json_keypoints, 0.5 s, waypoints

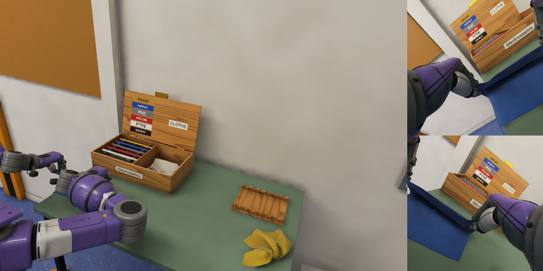R 554 -75 56, 38 3 -92, 92 6 38, 0, tips 15 41 125, 21 51 126, 4 47 125, -12 47 121. L 557 130 56, 39 -3 -92, -92 9 -39, 0, tips 15 -37 126, 22 -50 125, 4 -49 127, -12 -47 121. Base. Camera -161 -771 787, 83 31 -46, 38 -92 6
{"right": {"points": [508.5, -78.6, 166.6, 544.9, -75.6, 51.8, 563.3, -74.4, 59.5], "thumb": [15.0, 40.6, 124.7], "index": [21.1, 50.9, 125.8], "middle": [4.0, 47.2, 125.4], "ring": [-12.4, 47.0, 121.5]}, "left": {"points": [510.8, 133.5, 166.6, 548.3, 130.4, 52.2, 566.6, 128.7, 60.0], "thumb": [14.8, -37.5, 125.6], "index": [21.7, -49.6, 125.4], "middle": [4.1, -49.3, 126.7], "ring": [-12.4, -47.1, 121.5]}, "base": [0.0, 0.0, 0.000]}

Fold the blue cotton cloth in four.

{"right": {"points": [481.9, -79.0, 138.9, 524.1, -75.3, 26.2, 542.1, -74.1, 34.8], "thumb": [16.3, 54.0, 119.9], "index": [20.5, 41.9, 122.1], "middle": [4.4, 43.7, 123.6]}, "left": {"points": [484.1, 135.7, 139.7, 526.5, 131.8, 27.0, 544.4, 130.2, 35.6], "thumb": [16.4, -53.1, 120.7], "index": [20.7, -42.5, 123.0], "middle": [4.8, -43.7, 123.9], "ring": [-12.4, -47.0, 121.5]}}
